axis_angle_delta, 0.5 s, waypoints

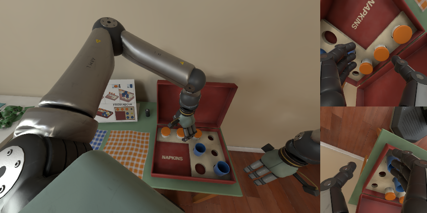R 451 -230 165, 2 1 -100, -82 57 -1, 73, tips 0 -46 145, 23 44 147, 0 44 146, -23 44 147. L 459 118 167, 0 1 -100, 44 90 0, 73, tips 0 46 145, 23 -43 147, 0 -44 146, -23 -44 147. Base. Head 32 46. Camera 124 41 681, 59 37 -72, 52 -85 0

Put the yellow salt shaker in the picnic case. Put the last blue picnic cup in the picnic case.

right position: 0.0 -0.1 0.0; gripper: 7.2; thumb: 0.0 0.0 0.0; index: 0.0 0.0 0.0; middle: 0.0 0.0 0.0; ring: 0.0 0.1 0.0
left position: 0.0 -0.1 0.0; gripper: 7.2; thumb: 0.0 0.0 0.0; index: 0.0 -0.1 0.0; middle: 0.0 0.0 0.0; ring: 0.0 0.0 0.0
base: -1.0 4.0 1.9
head: -0.2 0.0
